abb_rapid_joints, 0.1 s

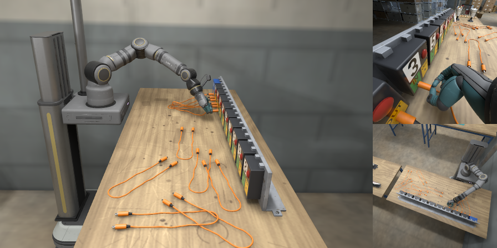R joints -45 65 -68 93 55 29 78, 619 -86 897, 61 16 -78, -6 -97 -24, 0, tips 14 28 90, 16 44 91, 5 37 55. Torso joints 539. Base. Camera 448 -1447 1422, 3 92 -40, 100 -2 3
MoveAbsJ [-45.0,65.2,-68.1,93.1,55.4,29.4,77.8], vmax, fine, tool0;
g_MoveTo 0.0;
Set_thumb [13.6,28.5,89.9];
Set_index [15.9,44.1,91.1];
Set_middle [5.4,37.2,55.4];
Set_torso [538.9];
Set_base [0.0,0.0,0.0];

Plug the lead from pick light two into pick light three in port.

MoveAbsJ [-44.3,66.1,-68.1,91.2,55.4,29.9,78.5], vmax, fine, tool0;
Set_thumb [15.1,31.1,88.8];
Set_index [16.9,39.7,89.5];
Set_middle [5.4,37.3,55.4];
